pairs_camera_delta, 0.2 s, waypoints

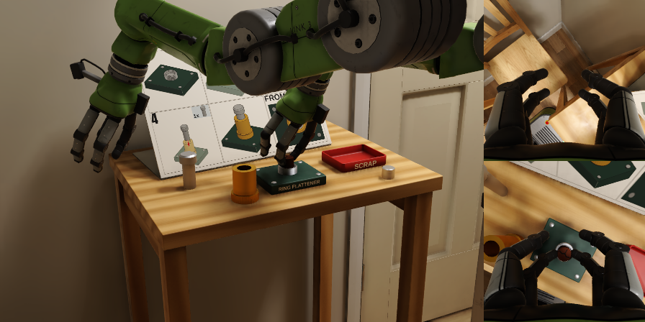R 79 -19 1176, -30 77 57, 64 -28 71, 45, tips 19 -30 147, 18 31 147, -18 18 148, -18 -19 148. L -245 -13 1021, -38 83 41, 26 -33 91, 50, tips 18 33 147, 18 -33 147, -18 -33 147, -18 33 147. Base. Camera 448, -3 -94 -34

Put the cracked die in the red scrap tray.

R: position x=+17 y=-27 z=+3 rotation rx=+0.1 ry=-0.2 rz=+0.1 index index_x=+0 index_y=+0 index_z=+0 middle middle_x=+0 middle_y=-9 middle_z=-3 ring ring_x=+0 ring_y=+10 ring_z=-3 | L: position x=+0 y=+2 z=+0 rotation rx=+0.0 ry=+0.0 rz=-0.1 grip=-1 thumb thumb_x=+0 thumb_y=+0 thumb_z=+0 index index_x=+0 index_y=+0 index_z=+0 middle middle_x=+0 middle_y=+0 middle_z=+0 ring ring_x=+0 ring_y=+0 ring_z=+0 | base forward=+0 left=+0 turn_left=+0.0
